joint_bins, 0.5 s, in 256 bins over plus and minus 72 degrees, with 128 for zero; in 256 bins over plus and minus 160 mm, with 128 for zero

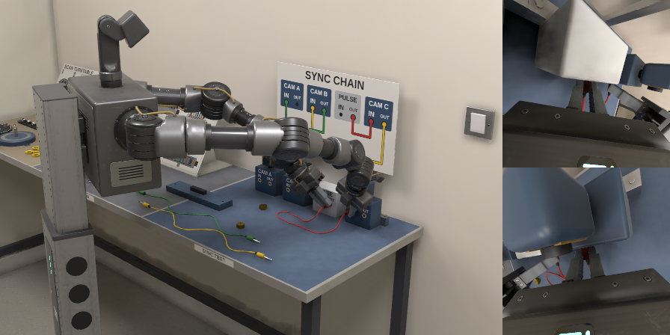R joints 91 24 -126 49 -29 40 -57, 723 -242 873, 19 51 -84, 32 -84 -44, 12. L joints 87 -13 -119 54 -29 -10 9, 690 -155 871, 53 -42 -74, 27 -74 62, 12. Torso joints 723. Base. Camera -420 -1943 1745, 40 85 -34, 91 -42 0

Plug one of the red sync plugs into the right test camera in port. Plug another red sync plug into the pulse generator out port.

130 133 129 139 127 122 128 61 129 129 129 135 126 122 131 59 128 129 128 128
